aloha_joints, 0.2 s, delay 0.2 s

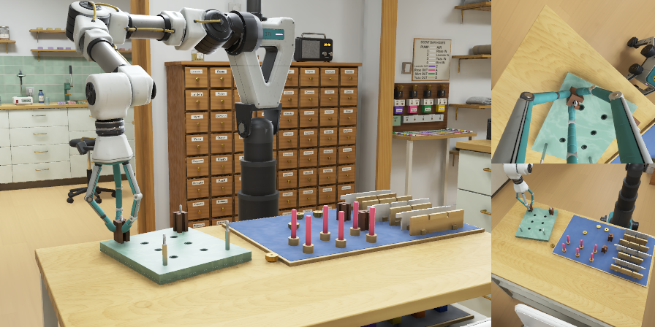R joints 26 93 -52 94 94 -64 -88, 360 -665 821, -2 6 -100, 2 100 6, 16, tips 0 -13 197, 15 5 198, -15 5 199. Torso joints 386. Base. Camera 1464 -1134 1145, -80 58 -16, 59 81 0
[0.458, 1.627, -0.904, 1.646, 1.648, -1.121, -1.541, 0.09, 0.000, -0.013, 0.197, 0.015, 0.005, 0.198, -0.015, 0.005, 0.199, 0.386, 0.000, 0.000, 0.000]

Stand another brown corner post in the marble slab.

[0.450, 1.618, -0.911, 1.640, 1.638, -1.101, -1.540, 0.01, 0.000, -0.009, 0.196, 0.000, 0.001, 0.193, -0.002, 0.000, 0.195, 0.386, 0.000, 0.000, 0.000]
